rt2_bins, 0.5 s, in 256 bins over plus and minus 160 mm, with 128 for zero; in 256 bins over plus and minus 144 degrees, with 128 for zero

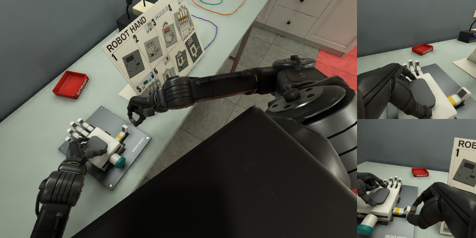R 393 -75 124, -6 54 -84, 99 11 0, 10, tips 13 24 104, 13 55 105, 5 38 53, -9 36 47, -18 35 43. L 418 71 69, 21 -54 -81, -93 -36 0, 43, tips 13 -1 105, 13 -76 106, 5 -37 53, -8 -35 48, -18 -35 43. Base. Camera 104 -38 620, 37 -27 -89, -59 -81 0

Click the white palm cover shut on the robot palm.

0 128 128 128 128 128 128 255 128 128 128 128 128 128 128 128 128 128 128 128 128 128 128 124 128 123 128 128 128 167 128 128 128 128 128 128 128 128 128 128 128 128 128 128 128 128 128 128
